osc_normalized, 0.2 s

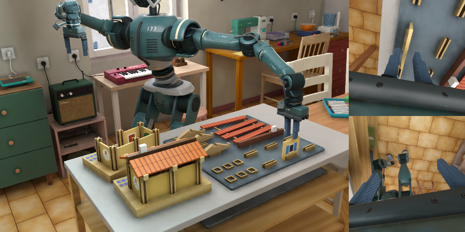R 350 -225 355, 0 0 -100, 0 -100 0, 110. L 207 793 109, 2 4 -100, -37 -93 -5, 25. Base. Camera 1479 1191 718, -74 -55 -38, -59 81 -4

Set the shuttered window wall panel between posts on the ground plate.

[0.000, 0.000, 0.000, 0.000, 0.000, 0.000, -1.00, -0.001, 0.005, -0.121, 0.000, 0.000, 0.000, 0.55, 0.000, 0.000, 0.000]
